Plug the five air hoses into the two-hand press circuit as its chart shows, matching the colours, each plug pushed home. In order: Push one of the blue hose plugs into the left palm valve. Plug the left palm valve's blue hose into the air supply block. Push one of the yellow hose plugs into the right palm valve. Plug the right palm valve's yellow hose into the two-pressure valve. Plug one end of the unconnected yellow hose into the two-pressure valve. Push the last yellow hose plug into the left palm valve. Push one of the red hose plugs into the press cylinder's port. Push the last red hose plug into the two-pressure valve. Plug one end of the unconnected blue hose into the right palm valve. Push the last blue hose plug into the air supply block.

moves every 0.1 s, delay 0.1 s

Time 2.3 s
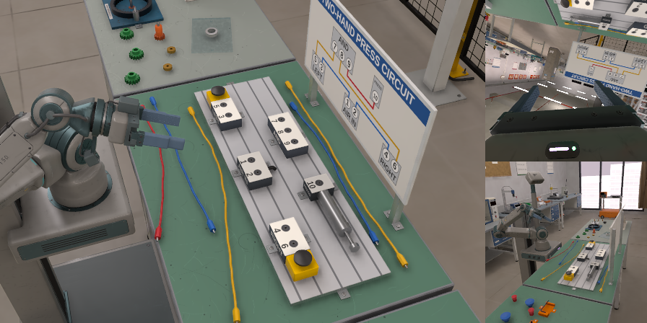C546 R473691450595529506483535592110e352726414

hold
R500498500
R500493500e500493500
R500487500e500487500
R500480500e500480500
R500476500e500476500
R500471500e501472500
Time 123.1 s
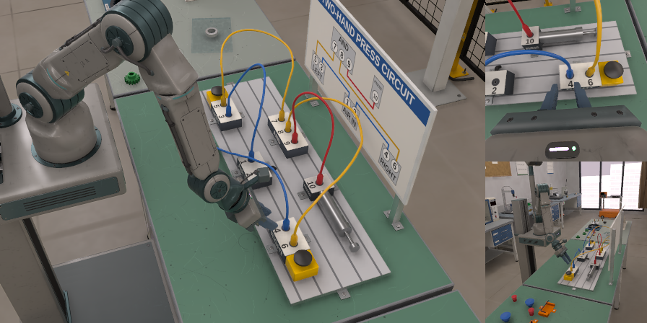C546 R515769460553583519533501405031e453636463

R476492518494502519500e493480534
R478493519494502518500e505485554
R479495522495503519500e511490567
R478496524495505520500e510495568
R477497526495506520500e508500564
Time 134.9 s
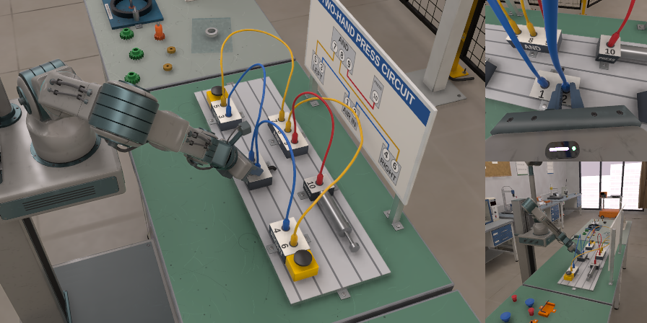C546 R511775504557573539557498418014e452664431

R500501499
R500499499
hold
hold
hold
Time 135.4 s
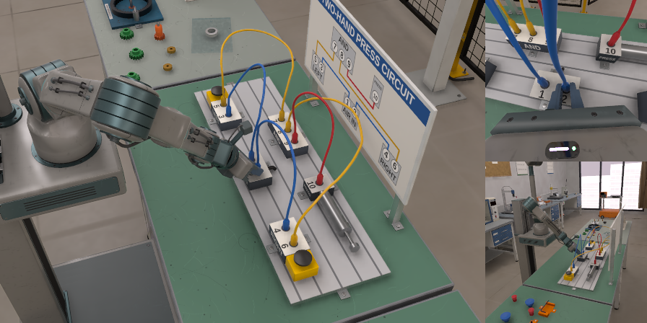C546 R511775504556574538558499418014e452662433

R500499499500501500518
hold
hold
R497498498
R493496495
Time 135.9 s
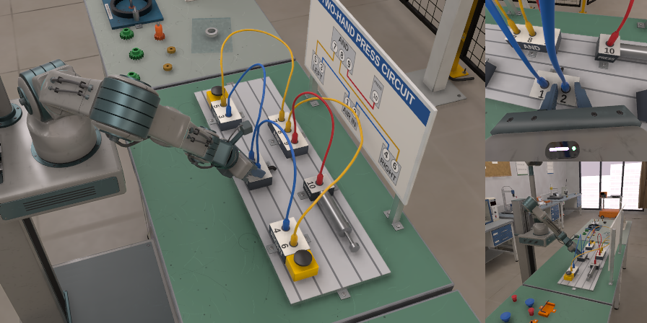C546 R511775504556574538557499418032e452662433

R485491489498500502500
R477486484496500506500
R470483479493500510500
R466482475491500514500
R465483474490500516500
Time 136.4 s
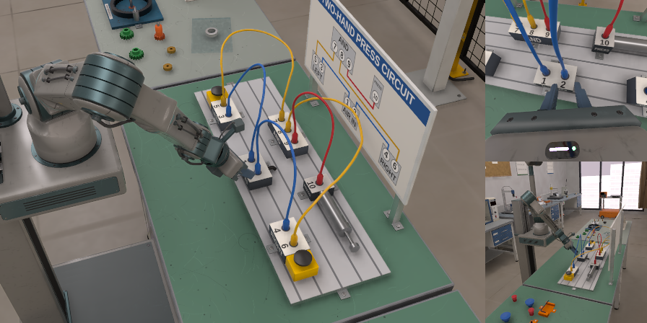C546 R501769496549581533557499418032e443644440

R468484475491500515500
R475488482493500512500
R484491487495500508500
R492496494
R497499498499500502500
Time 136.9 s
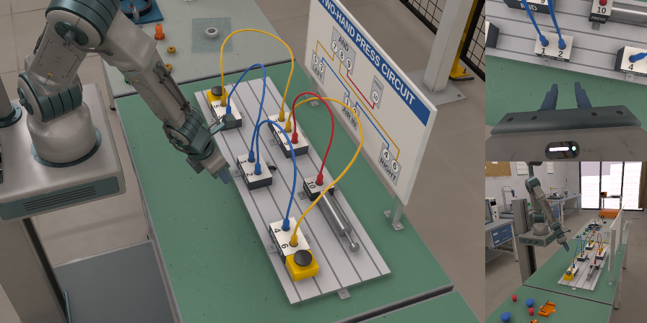C546 R489762487531592522557500418032e436628457

hold
R501500500
hold
hold
hold
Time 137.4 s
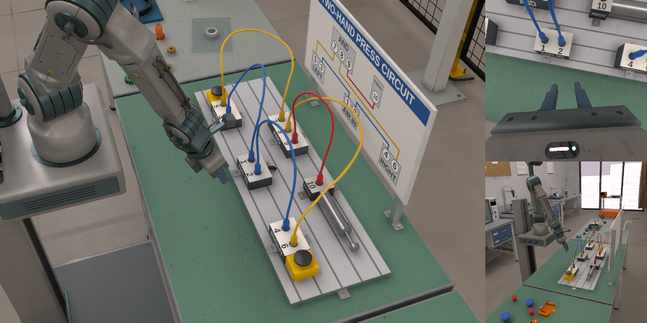C546 R488762487530593522557500418032e436627458

hold
hold
hold
hold
hold
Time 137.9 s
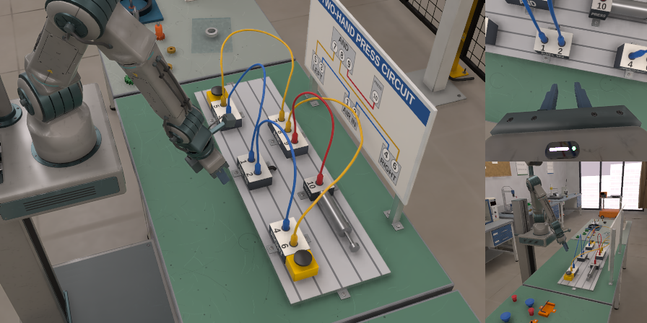C546 R489762487530593522557500418032e436627458

hold
hold
hold
hold
hold
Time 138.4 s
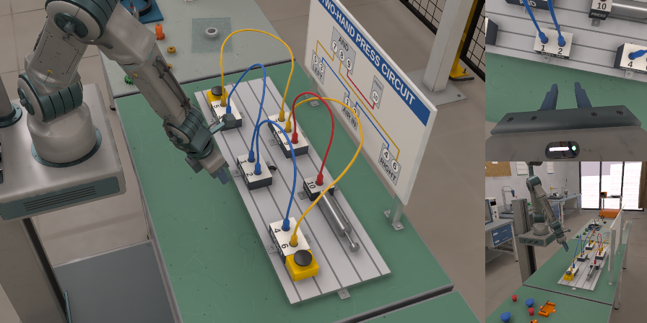C546 R489762487530593522557500418032e436627458

done
